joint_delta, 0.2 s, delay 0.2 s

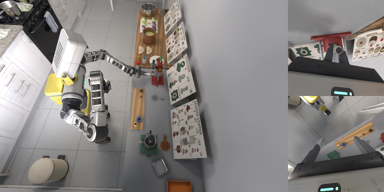R joints 121 40 -75 124 -50 103 -58, 260 -120 381, 0 0 -100, 50 87 1, 110. L joints 39 48 -60 92 -1 -41 49, 606 274 66, 88 2 -47, 17 92 35, 17. Torso joints 471. Base. Camera 436 -575 1161, 9 47 -88, 99 -14 3

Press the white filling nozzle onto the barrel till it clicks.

R498500499498498501498500 L511486498477507507491484 B500500500
